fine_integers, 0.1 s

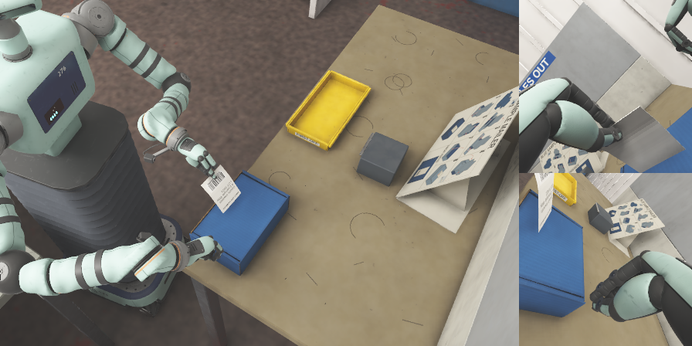R 593 -215 1057, 14 16 -98, 63 75 21, 0, tips 11 38 103, 19 44 106, 3 43 105. L 517 -23 1093, 65 -15 -74, -73 16 -67, 0, tips 13 -33 104, 14 -41 105, 5 -38 54. Base. Camera 860 -593 2063, -20 53 -83, 93 36 0
59339,-21491,105687,10523,28651,2998,0,1135,3768,10344,1863,4351,10555,332,4331,10512,51724,-2277,109313,-16138,20117,-7705,0,1337,-3281,10422,1422,-4144,10492,525,-3757,5410,0,0,0

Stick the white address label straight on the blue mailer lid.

59327,-21445,105616,10518,28642,2995,7,1155,3978,10268,1754,4100,10490,375,4291,10429,51702,-2231,109268,-16137,20127,-7706,0,1583,-3961,10218,1444,-3881,10371,526,-3759,5401,-9,6,1
